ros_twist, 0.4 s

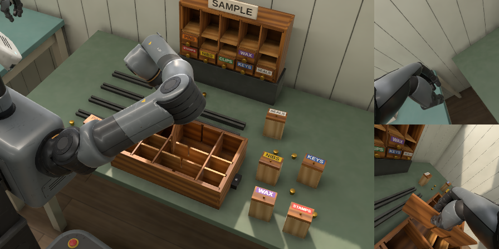R 494 -231 197, 4 -6 -100, 42 -91 8, 1, tips 16 36 123, 24 53 125, 6 54 124, -14 42 57. L 480 537 265, 0 0 -100, -97 -26 0, 20, tips 17 -29 124, 25 -65 125, 6 -65 124, -13 -40 66. Base. Camera -298 -806 1164, 56 39 -73, 57 -82 0

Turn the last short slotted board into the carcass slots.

right_twist: {linear: {x: -0.064, y: -0.141, z: -0.001}, angular: {x: 0.00, y: 0.00, z: -0.50}}
right_gripper: {position: 0.000}
right_thumb: {thumb_x: 0.000, thumb_y: 0.000, thumb_z: 0.000}
right_index: {index_x: 0.000, index_y: 0.000, index_z: 0.000}
right_middle: {middle_x: 0.000, middle_y: 0.000, middle_z: 0.000}
right_ring: {ring_x: 0.000, ring_y: 0.000, ring_z: 0.000}
left_twist: {linear: {x: 0.000, y: 0.000, z: 0.000}, angular: {x: 0.00, y: 0.00, z: 0.00}}
left_gripper: {position: 0.020}
left_thumb: {thumb_x: 0.000, thumb_y: 0.000, thumb_z: 0.000}
left_index: {index_x: 0.000, index_y: 0.000, index_z: 0.000}
left_middle: {middle_x: 0.000, middle_y: 0.000, middle_z: 0.000}
left_ring: {ring_x: 0.000, ring_y: 0.000, ring_z: 0.000}
cmd_vel: {linear: {x: 0.000, y: 0.000}, angular: {z: 0.000}}
